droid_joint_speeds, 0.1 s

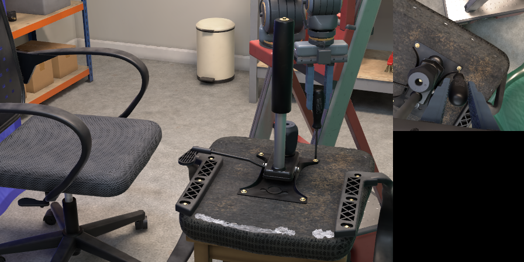R joints -72 15 115 0 49 0, 254 476 799, 0 2 -100, -95 31 0, 33. Torso joints 435. Camera 1140 1846 1443, -34 -85 -41, -93 38 -2

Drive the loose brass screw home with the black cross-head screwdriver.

[0.01, -0.01, 0.01, 0.04, -0.02, 2.03, 0.82, 0.000]
